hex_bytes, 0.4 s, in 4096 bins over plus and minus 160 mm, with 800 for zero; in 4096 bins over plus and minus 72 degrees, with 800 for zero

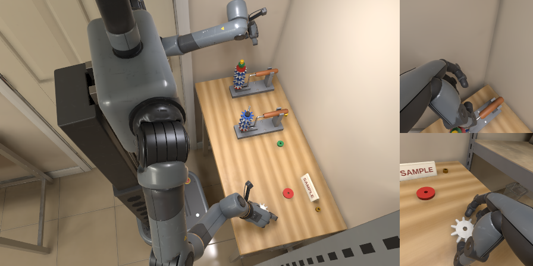R 233 1125 264, 20 90 38, 80 8 -60, 34, tips 17 12 111, 27 81 113, 6 44 75, -13 40 67. L 229 830 921, 44 87 -22, -4 -23 -97, 17, tips 17 -23 108, 26 -69 109, 6 -44 75, -13 -40 66. Base. Camera 1129, -1 87 49, 100 2 0

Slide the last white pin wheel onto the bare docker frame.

7E67FF850800800800BCF80C8427CC7FF7AB7D3800800800800800800800800800800800800D39800800800800800800800800800800800800800800800
